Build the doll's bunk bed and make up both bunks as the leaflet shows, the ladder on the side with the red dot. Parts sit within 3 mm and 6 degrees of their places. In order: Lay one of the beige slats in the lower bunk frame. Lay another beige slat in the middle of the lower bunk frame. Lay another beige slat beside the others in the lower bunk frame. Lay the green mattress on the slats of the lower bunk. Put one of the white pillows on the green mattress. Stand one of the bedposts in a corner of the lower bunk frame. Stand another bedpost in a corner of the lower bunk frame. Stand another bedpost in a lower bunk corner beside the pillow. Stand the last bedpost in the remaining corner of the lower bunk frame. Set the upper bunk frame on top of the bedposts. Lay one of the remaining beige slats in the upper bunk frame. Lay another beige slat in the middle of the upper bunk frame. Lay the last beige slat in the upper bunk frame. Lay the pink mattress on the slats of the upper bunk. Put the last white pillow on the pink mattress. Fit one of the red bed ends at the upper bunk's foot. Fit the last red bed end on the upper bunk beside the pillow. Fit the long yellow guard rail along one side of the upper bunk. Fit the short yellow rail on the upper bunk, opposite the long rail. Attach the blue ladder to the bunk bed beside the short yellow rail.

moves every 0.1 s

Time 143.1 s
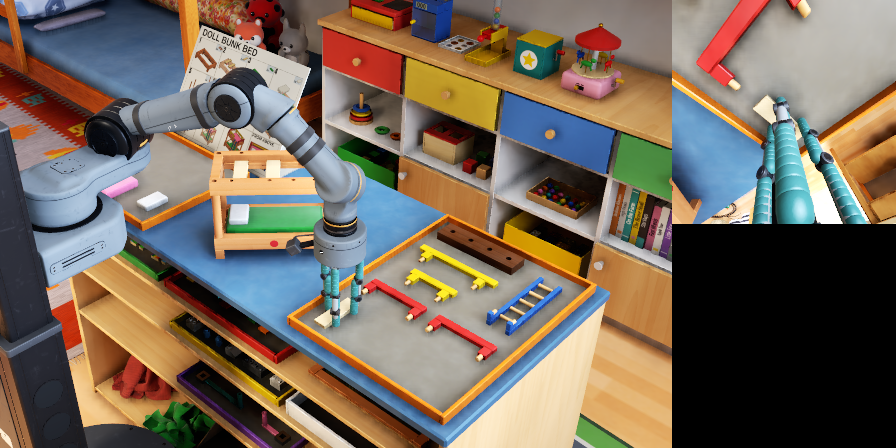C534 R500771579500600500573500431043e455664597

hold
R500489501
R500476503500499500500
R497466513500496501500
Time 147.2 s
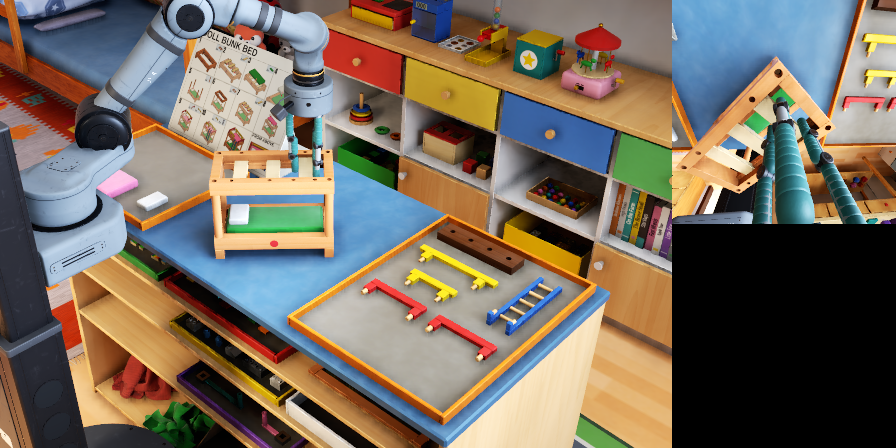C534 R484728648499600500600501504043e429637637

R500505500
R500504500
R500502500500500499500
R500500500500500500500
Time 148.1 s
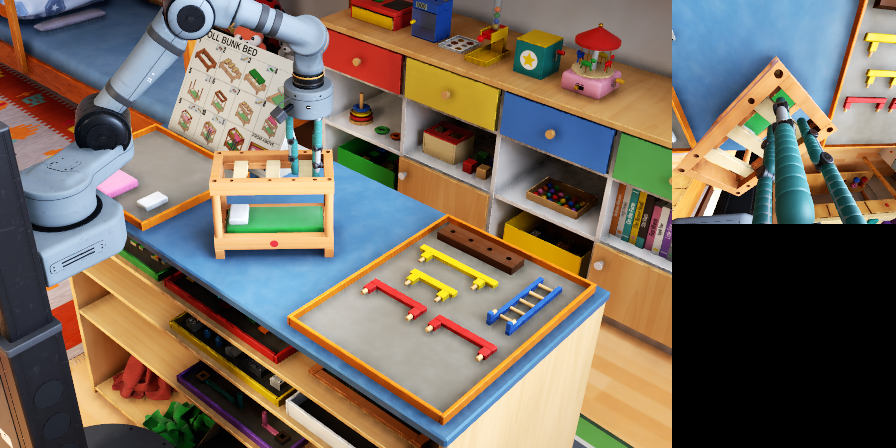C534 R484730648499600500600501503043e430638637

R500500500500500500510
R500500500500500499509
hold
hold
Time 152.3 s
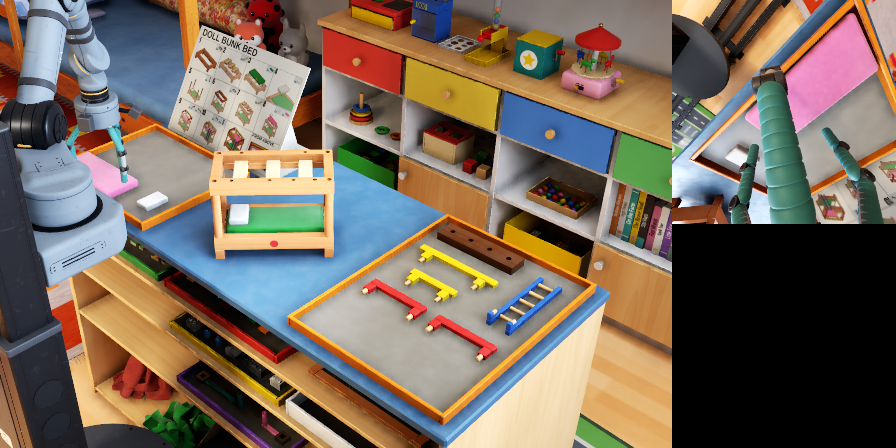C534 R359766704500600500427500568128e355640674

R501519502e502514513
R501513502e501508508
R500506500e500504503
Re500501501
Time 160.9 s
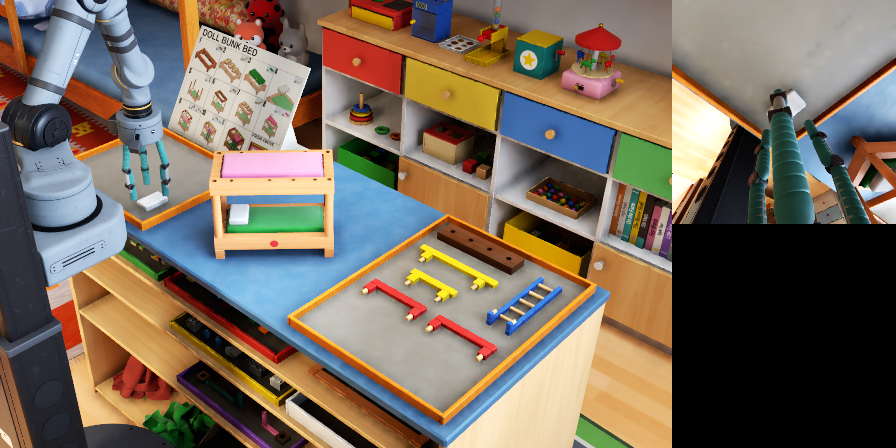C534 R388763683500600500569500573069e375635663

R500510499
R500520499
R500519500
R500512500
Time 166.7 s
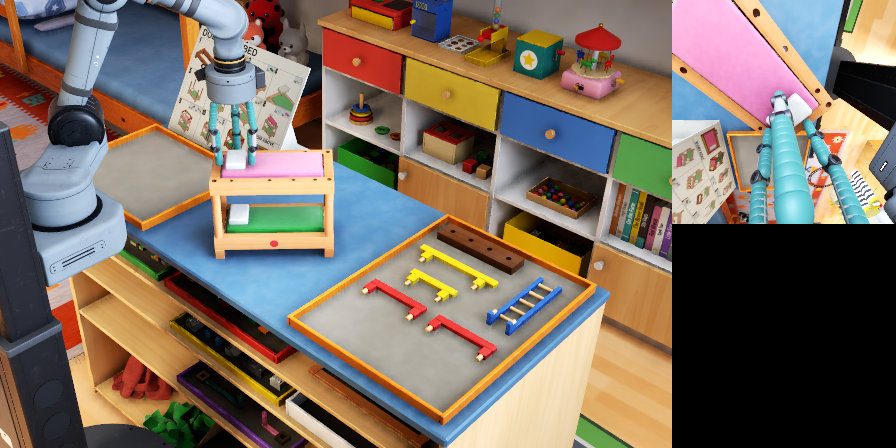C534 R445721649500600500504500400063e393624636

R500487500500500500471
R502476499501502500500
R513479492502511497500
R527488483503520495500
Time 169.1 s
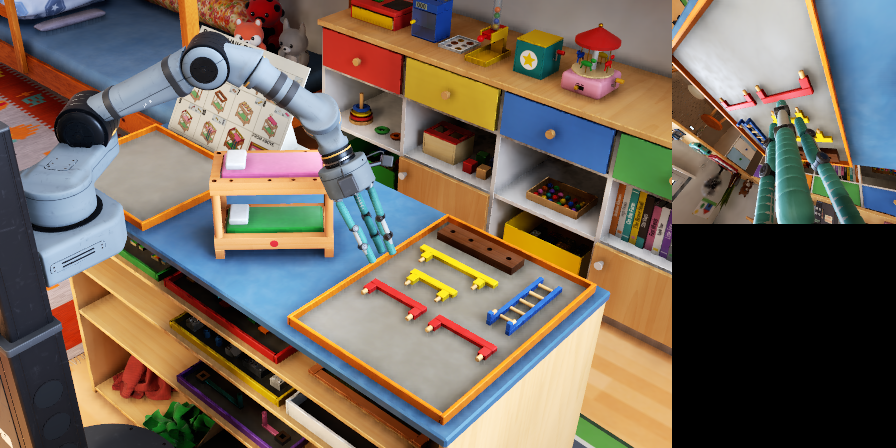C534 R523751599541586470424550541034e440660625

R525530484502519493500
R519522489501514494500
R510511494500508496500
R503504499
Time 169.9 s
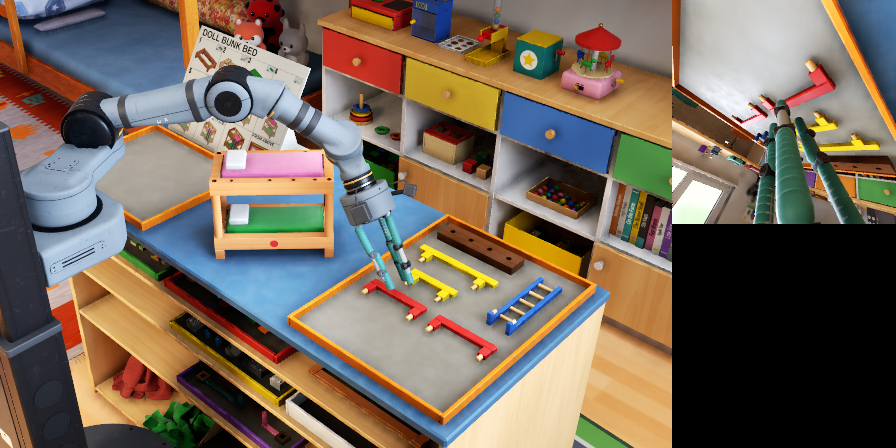C534 R531762593540584463439555558034e448674624

R500511501
R501521501500500500495
R501521500
R500513500
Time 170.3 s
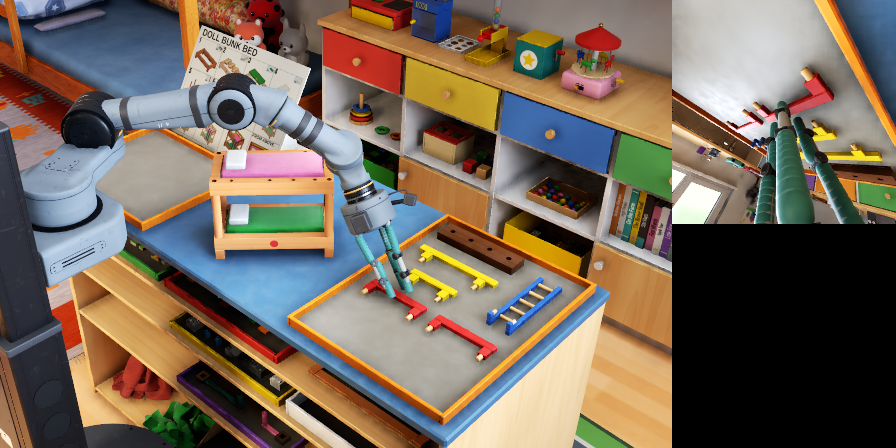C534 R532768593539584463439554558029e450679624

R500506500
hold
hold
R500500500500500500490
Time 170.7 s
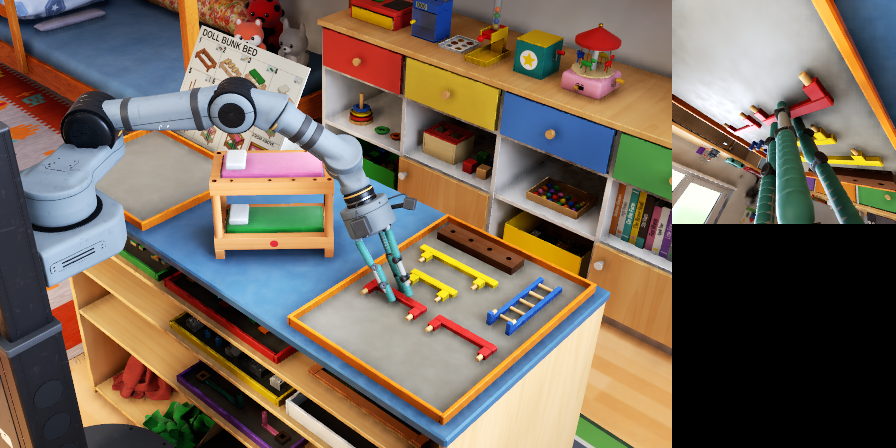C534 R532770593540584463439555557029e450680624

hold
hold
hold
hold
hold
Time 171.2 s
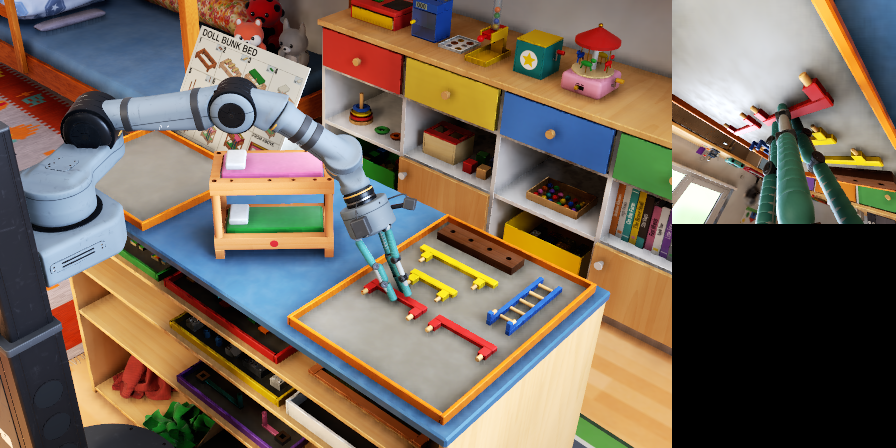C534 R532770593540584463439555557022e450680624

R499488500500500500489
R499477500501501502500
R499473501507501508500
R499476501513500514500
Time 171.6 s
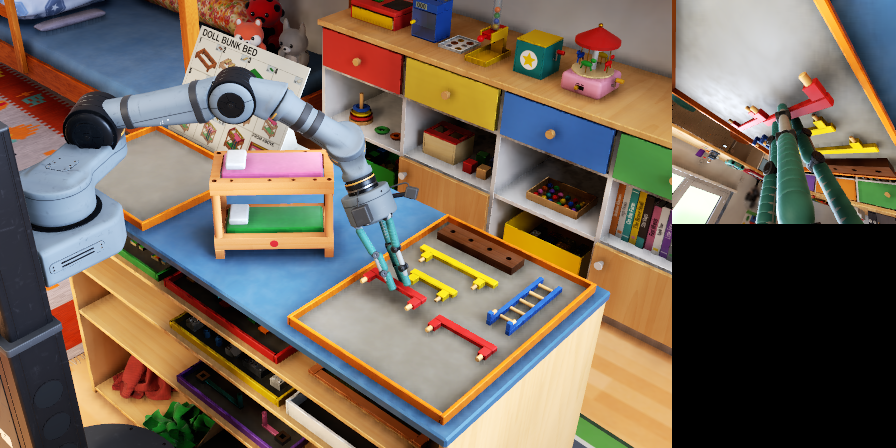C534 R531762594536587465437550560021e451673623

R499479501518499518507
R498481502520499519500
R498483503518500517500
R499487503515500514500
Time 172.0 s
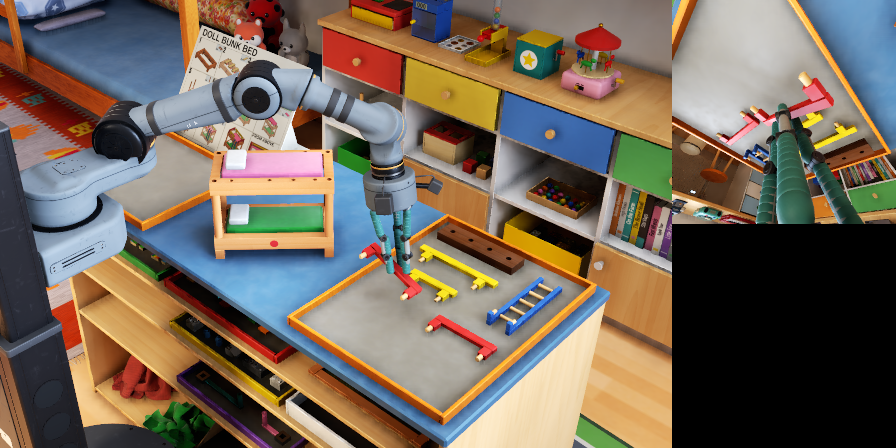C534 R530753594511599488429516568022e465666609

R499493502509499508500
hold
R499500501501500500500
R500500501
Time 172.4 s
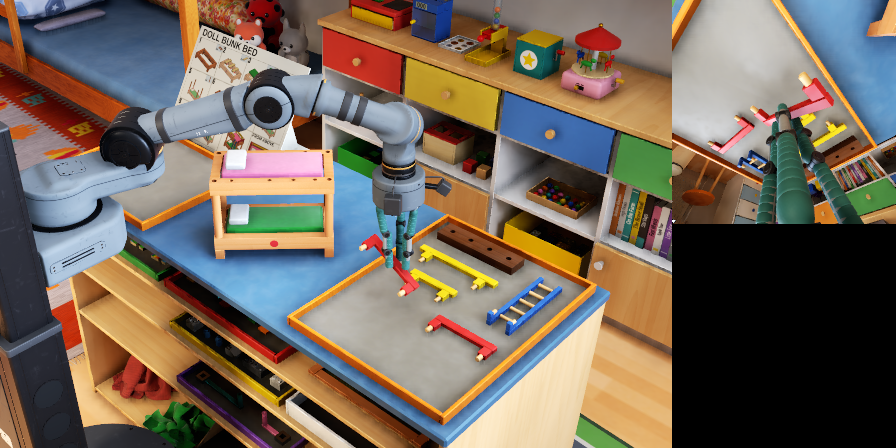C534 R530751595504600496427505568022e469667604

hold
hold
B500497500
B500490500
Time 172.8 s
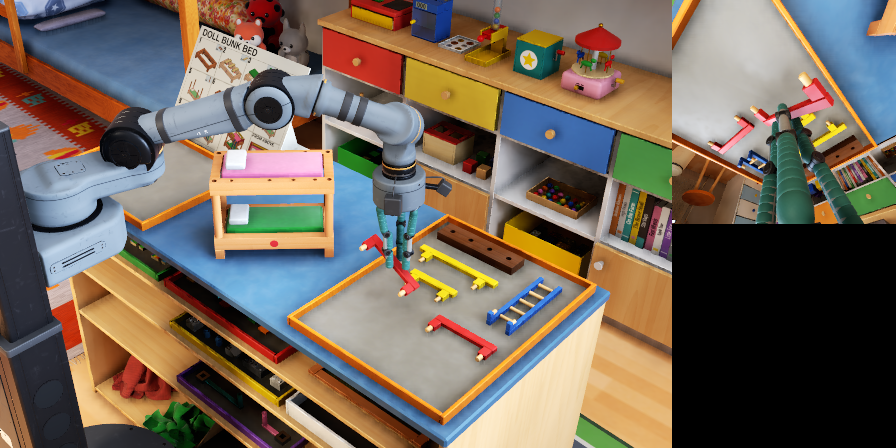C534 R530751595504600496427505569022e470667604

B500481500
R501501498 B500472500
B500463500
B500455500
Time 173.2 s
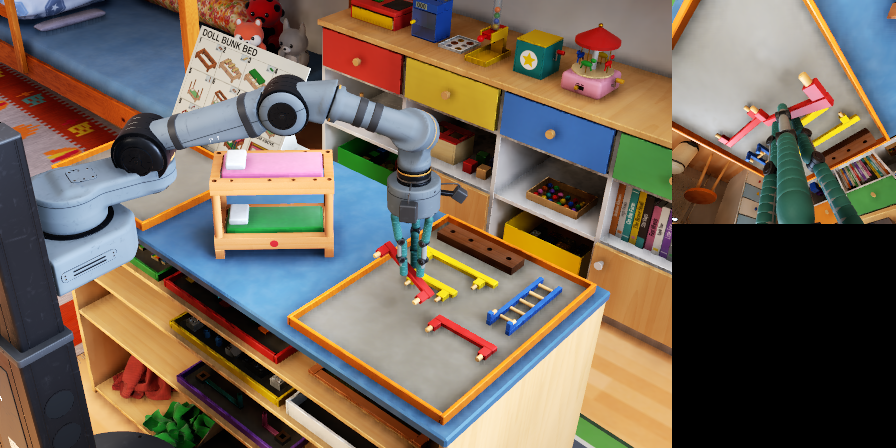C534 R538751587504600496427506569022e478667596

B500449500
B500444500
B500439500
B500435500
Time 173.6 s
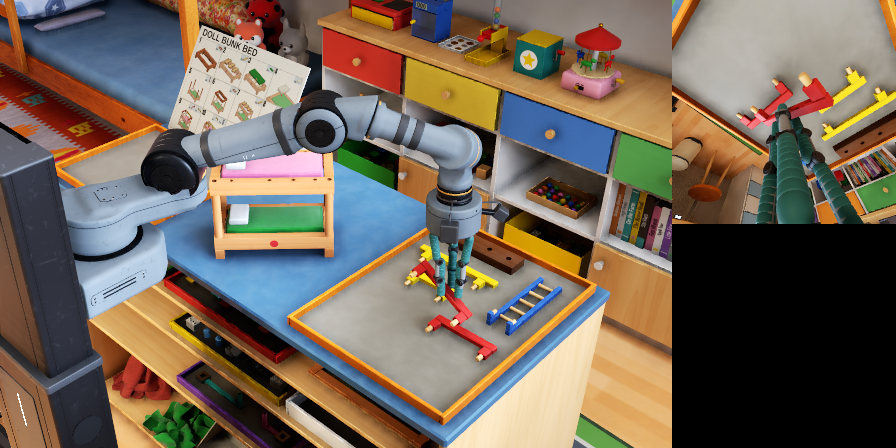C534 R556751570504600496427506569022e495667579

B500432500
B500431500
B500431500
B500432500
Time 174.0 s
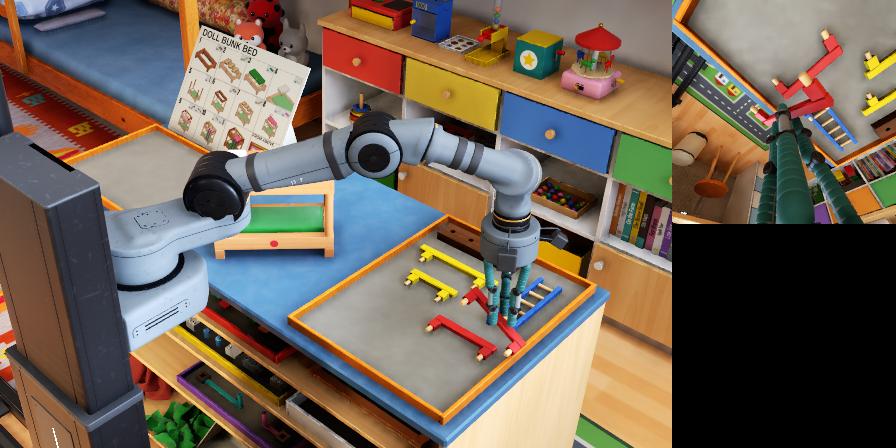C534 R578751549504600496427505569022e517667558

B500435500
B500439500
B500443500
B500448500
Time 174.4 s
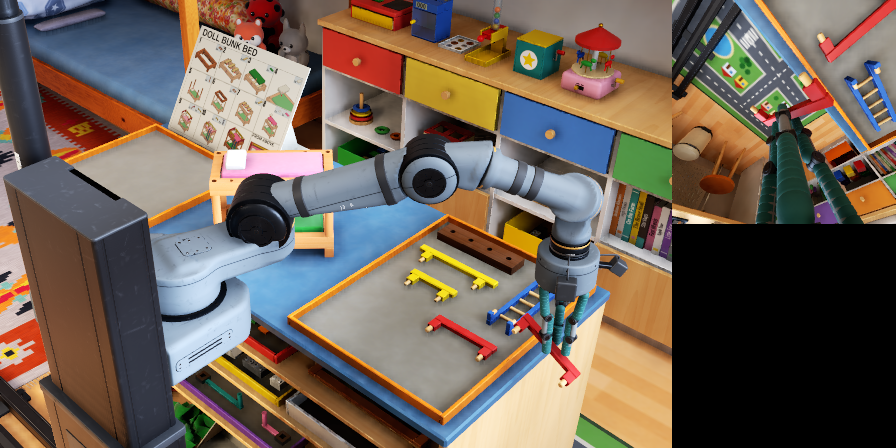C534 R598752530504600496427505569022e537667539

B500455500
B500463500
B500471500
B500479500
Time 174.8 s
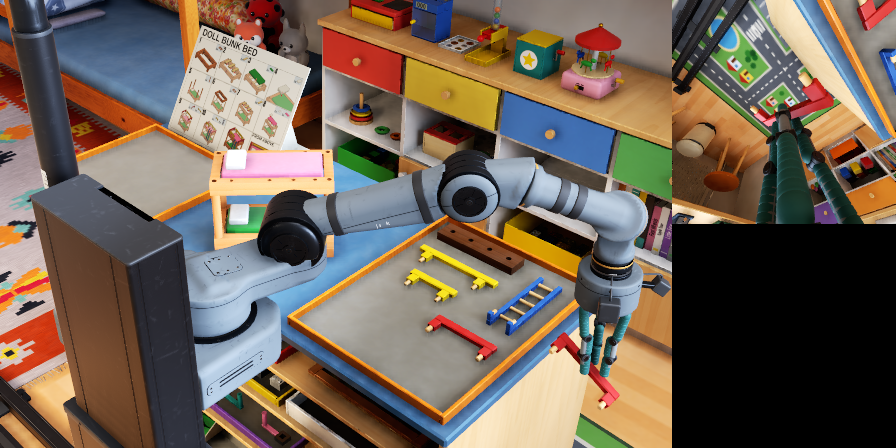C534 R610752519504600496427505569022e550667528

B500488500
hold
hold
B500500500
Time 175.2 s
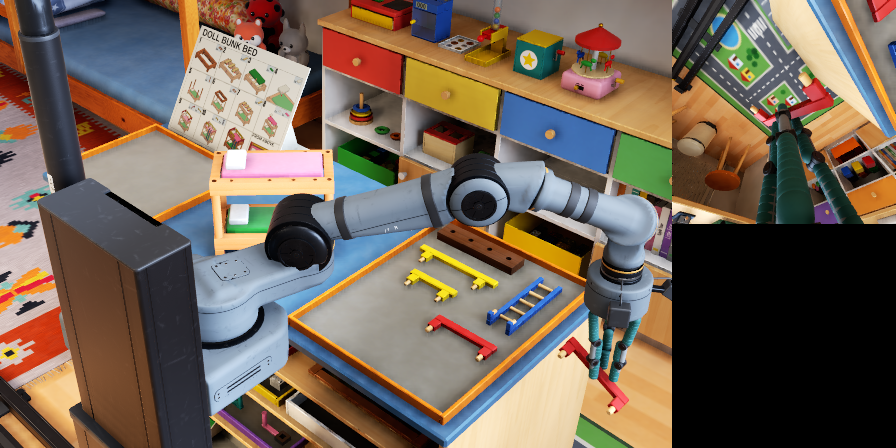C534 R612751517504600496427505569022e552667526

hold
hold
hold
hold
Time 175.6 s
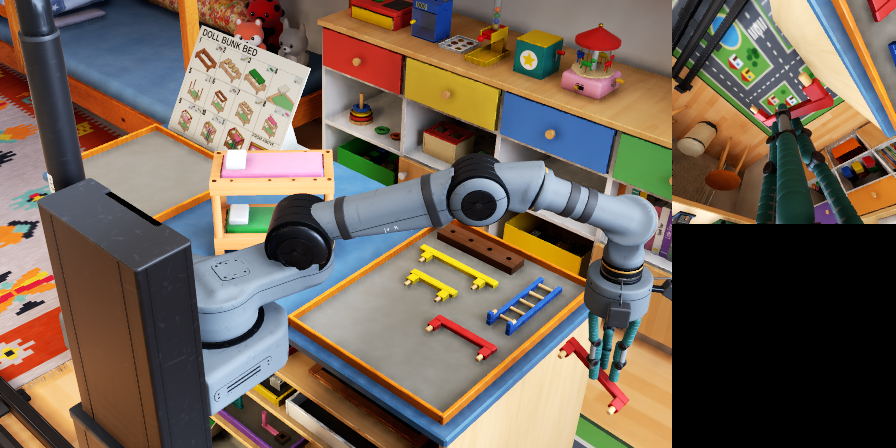C534 R613751516504600496427505569022e552667526

R498499502501499500490
R491497511504497501500
R482493522508494501500
R473490534512490502500
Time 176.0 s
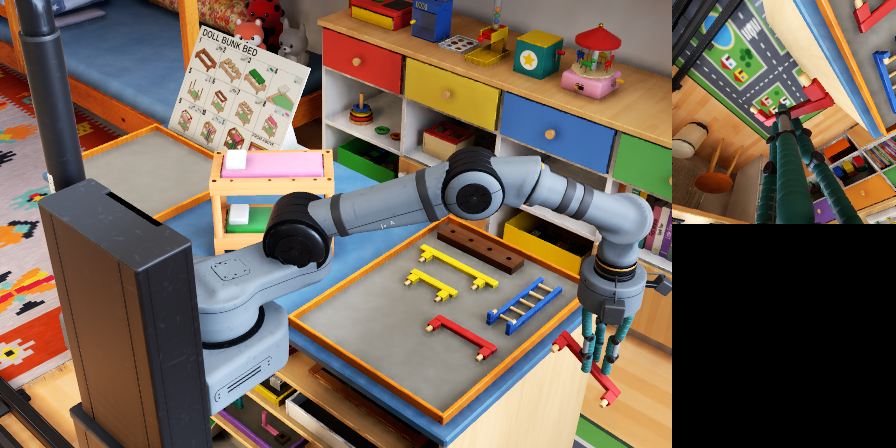C534 R609750521503600503424501565021e549664527

R467488540514488503500
R466487542515488503500
R465487542516488504500
R465487542516487504500
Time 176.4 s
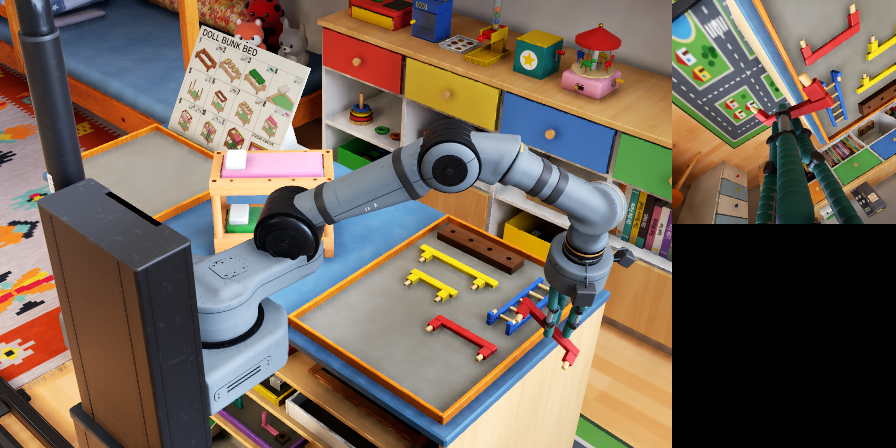C534 R594745539498597524414486549021e541654530

R465487542516487504500
R465487543516487504500
R465486543516487503500
R465486542516487503500
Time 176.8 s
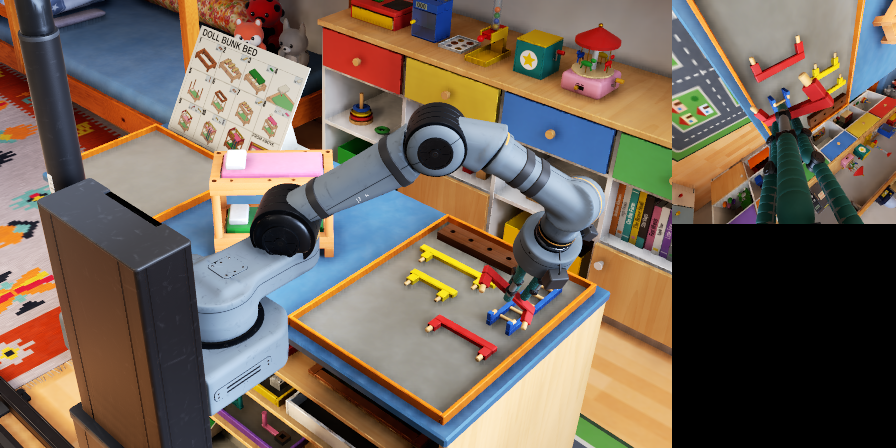C534 R579739558487589544407473527021e535649533

R464486542516487504500
R464487542516487504500
R465487542516487504500
R465486542516487503500
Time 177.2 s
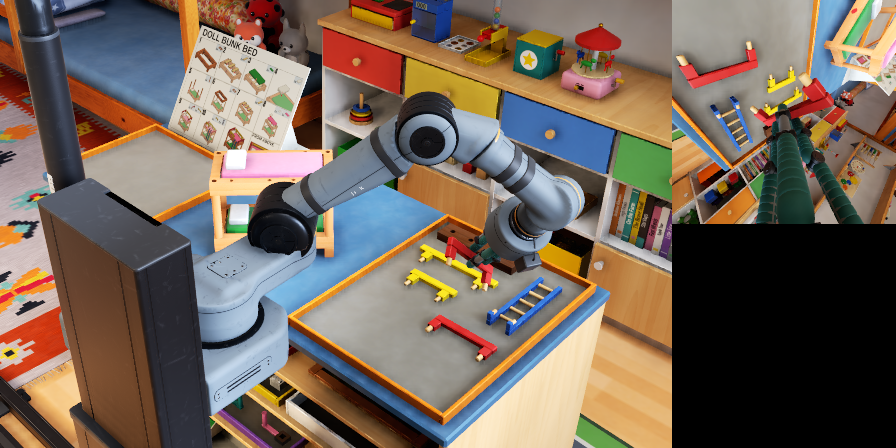C534 R564733576474576560406466502021e533647536

R464485542516487503500
R464486541516488503500
R465486541516487504500
R465486541516487504500
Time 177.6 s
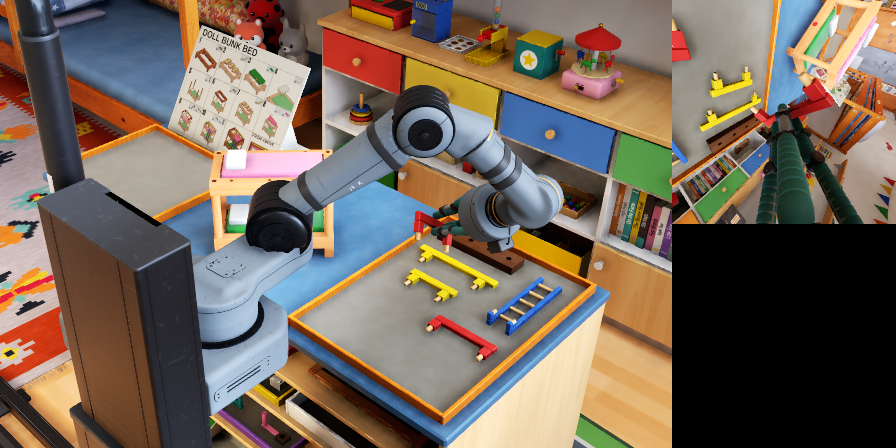C534 R548727594459559569410465476021e532647543

R465486540516488503500e499510521
R464486540516488503500
R464486540515487503500
R465486540515487503500
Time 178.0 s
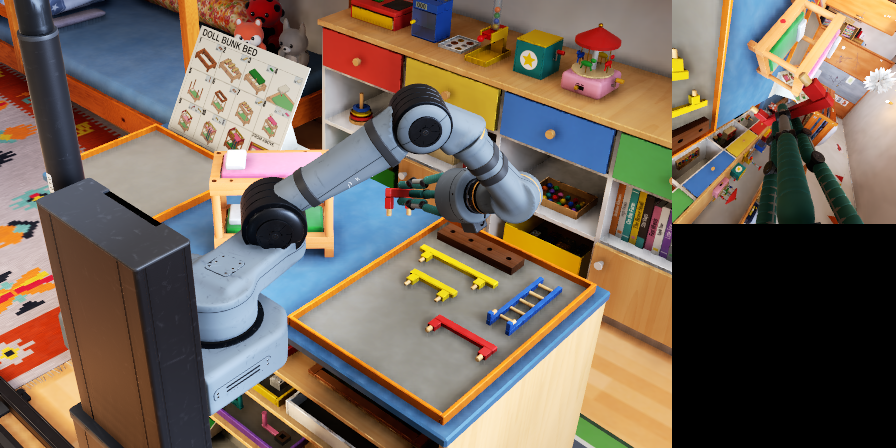C534 R532721612443540571418469452021e531651553

R466486540516488503500
R465486540516488503500
R465486539516488503500
R466486539516489502500
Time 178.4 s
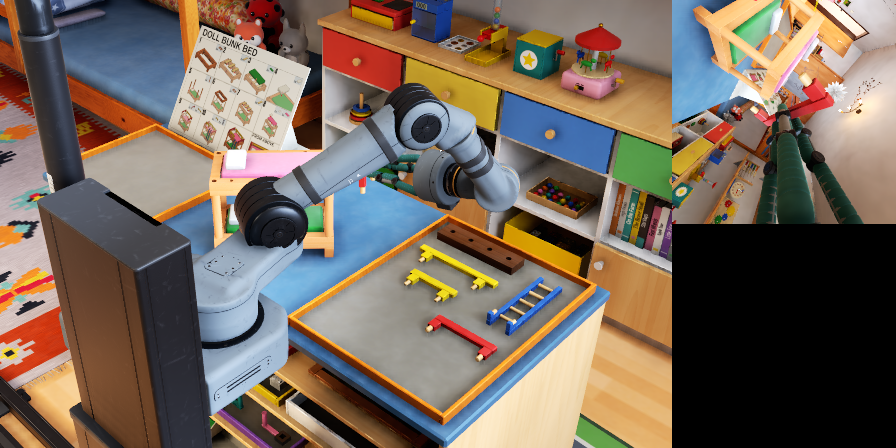C534 R517715629428521566431480431021e531657567

R466487539516489503500
R465489539515488503500
R467494537514489503500
R477504526510493502500
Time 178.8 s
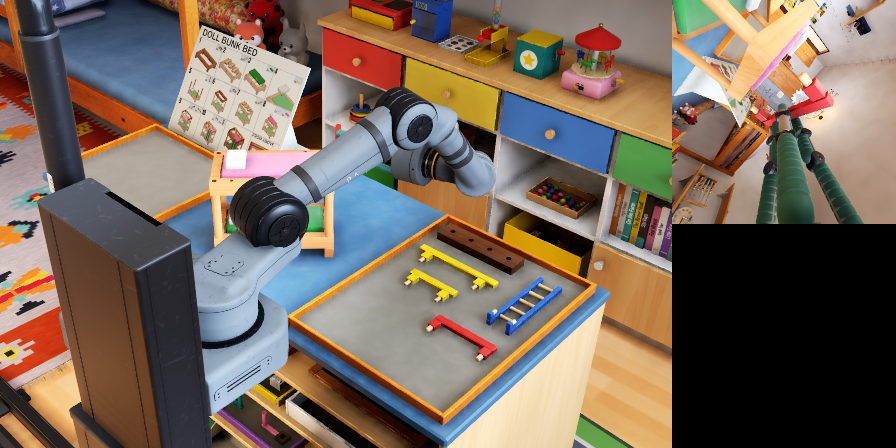C534 R502710646416504554446495416021e527667583

R488512513506497501507
R496511504
R499506502501500500500
R499503501
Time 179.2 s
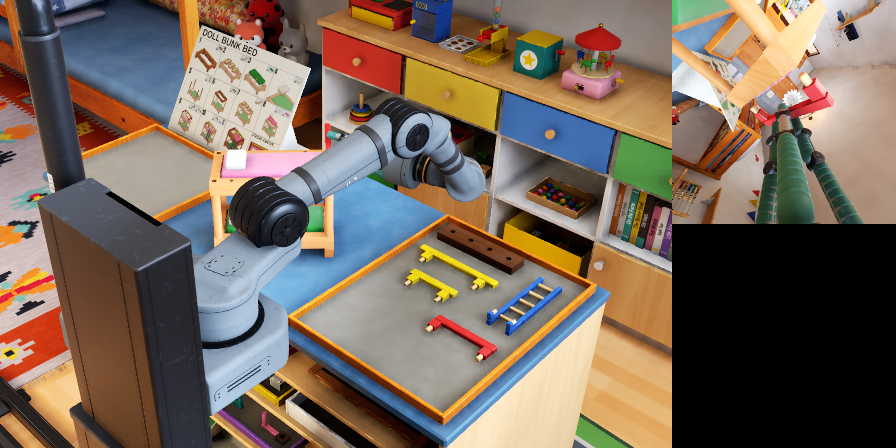C534 R499714650414500552448500414022e527673587

hold
hold
hold
R501501500500500500490
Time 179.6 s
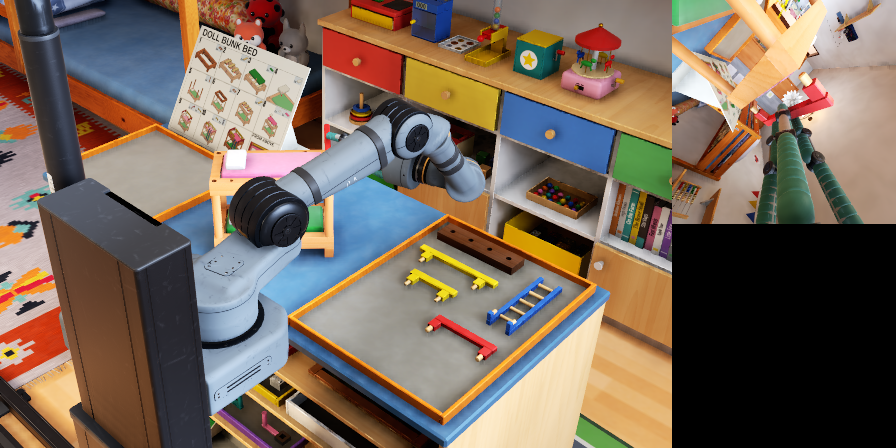C534 R498714650414500551449500414022e527673587

hold
R501503500
R501504500
R501505500
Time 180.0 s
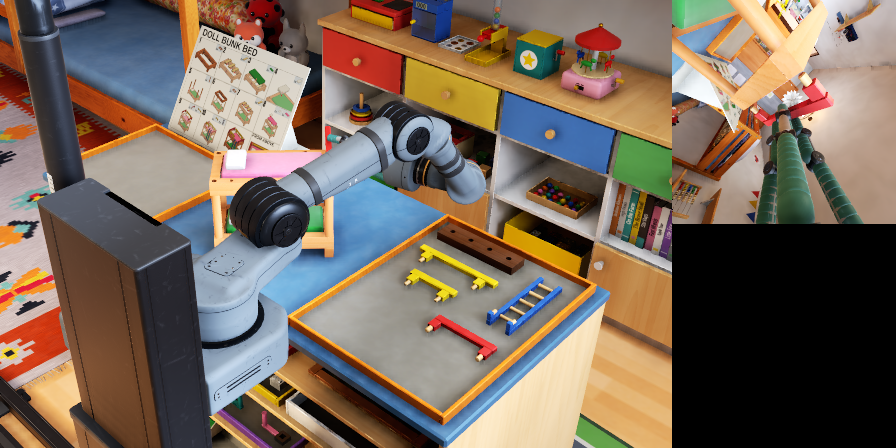C534 R499716650414500551449500414021e528675587

R500505500
R500505500
R500505500
R500505500500501500507
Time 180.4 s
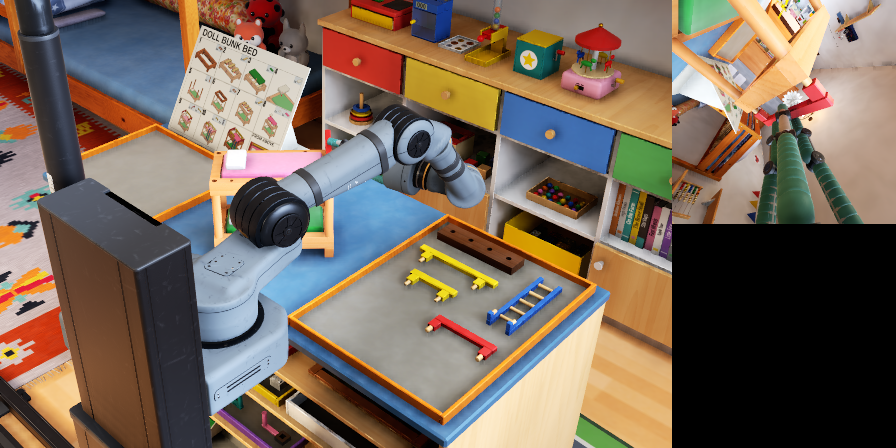C534 R499718650414500552448500414021e528676587

R500505500
R500505500
R500505500
R500504500
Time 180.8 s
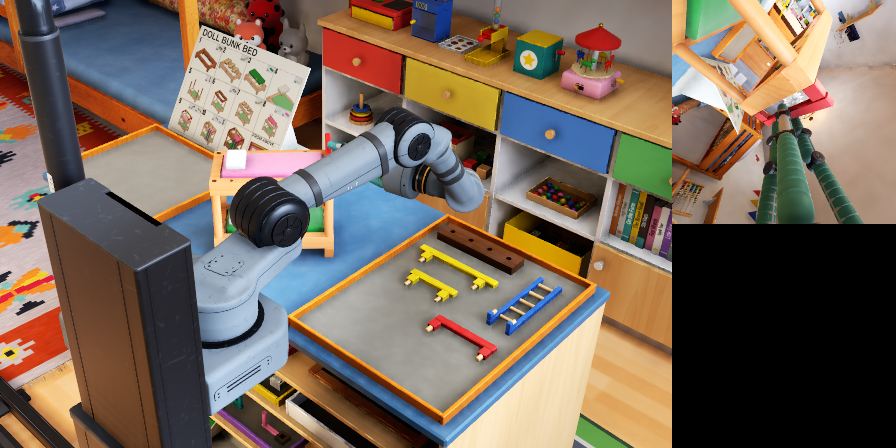C534 R499720650415500552448500415022e528678587

R500502500
hold
hold
R500500500500500500510
R500500500500500500507
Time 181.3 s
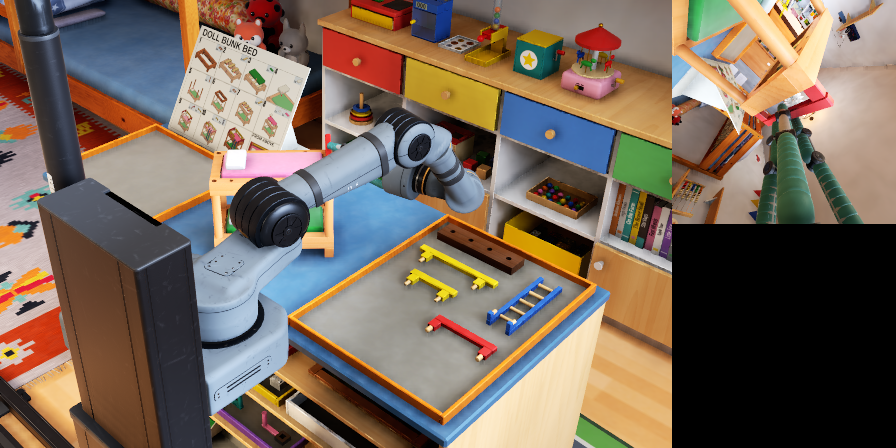C534 R499720650415500552448500415022e528678587

hold
hold
hold
hold
R510499494
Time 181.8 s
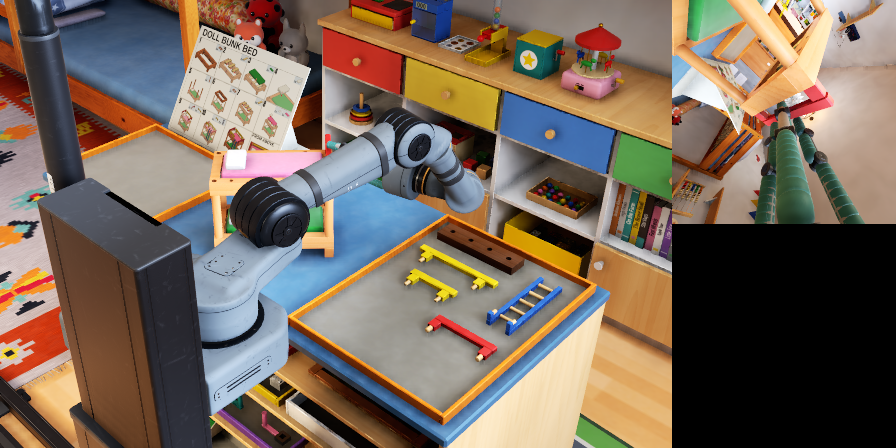C534 R499720650415500552448500415029e528678587

R518495489500499500511
R515478491
R506462494499500498500
R507469487494500490500
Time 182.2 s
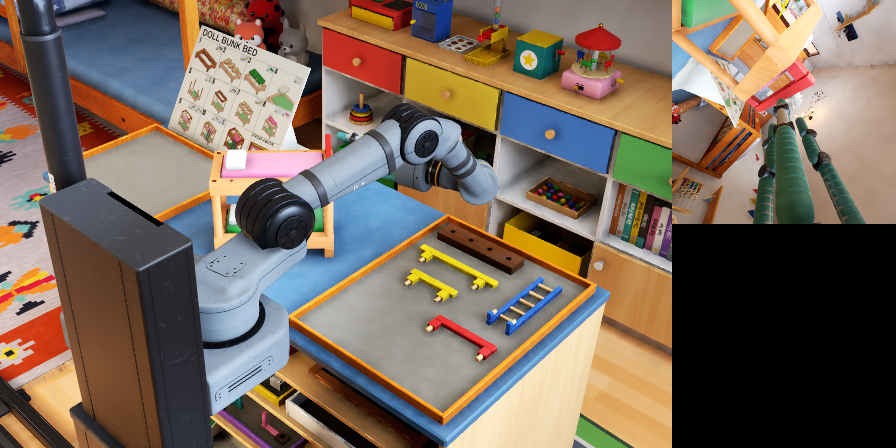C534 R505711646415501552448500415040e530671583

R515488476488500482500
R523508470486500478500
R523521468485499476500
R522526469485499476500e485478488
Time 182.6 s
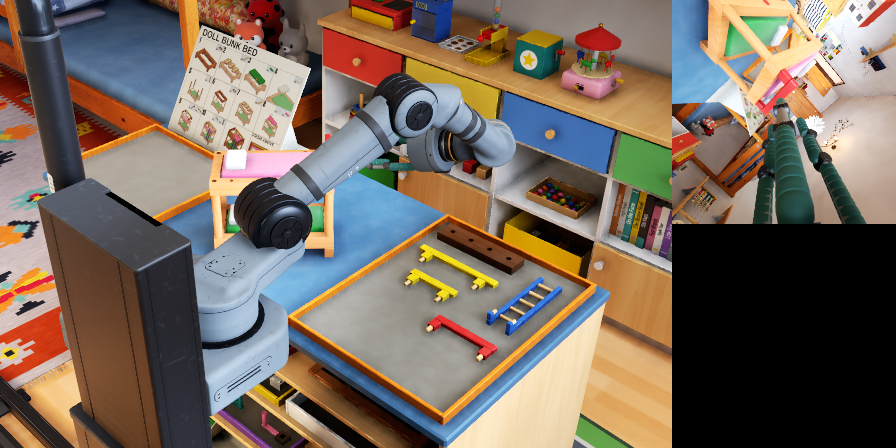C534 R513713634421538548447499415040e526655575

R522527469485499475500
R523527468485499475500
R524526467484499475500
R525526467484499475500
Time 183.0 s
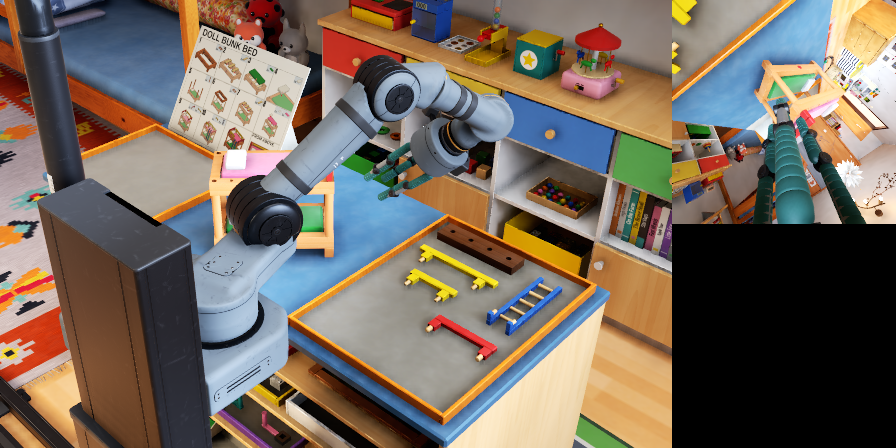C534 R523724620442573536448500415040e518646571

R524526468486498475500
R523525468489491477500
R522523469492483480500
R520519474497477485500
